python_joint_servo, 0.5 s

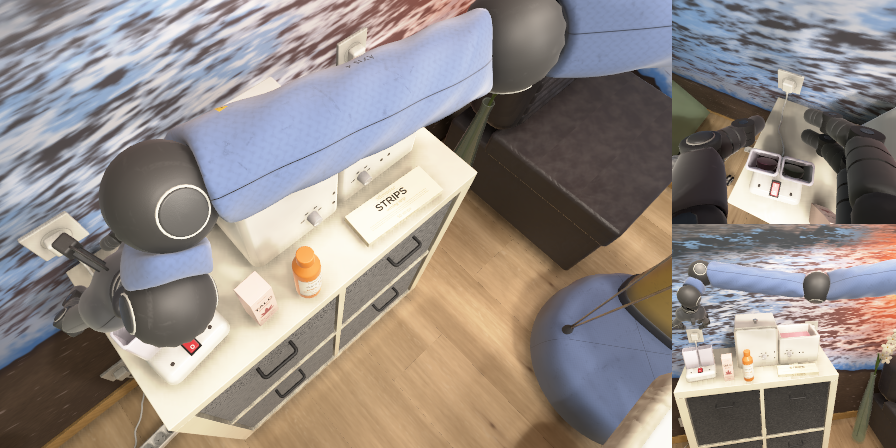R joints 65 45 -44 55 -70 -72 -130, 989 -791 240, 23 -68 -70, -95 -32 0, 50, tips 0 -37 177, 15 35 178, -15 35 178. Torso joints 755. Camera 901 -437 802, -31 -33 -89, -75 66 2
arm.servo_j([1.136, 0.792, -0.774, 0.958, -1.224, -1.265, -2.266])
arm.gripper.move(0.050)
arm.move_thumb(0.000, -0.037, 0.177)
arm.move_index(0.015, 0.035, 0.178)
arm.move_middle(-0.015, 0.035, 0.178)
torso.move(0.755)

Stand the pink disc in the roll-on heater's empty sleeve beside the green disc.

arm.servo_j([1.137, 0.792, -0.762, 0.952, -1.236, -1.256, -2.262])
arm.gripper.move(0.049)
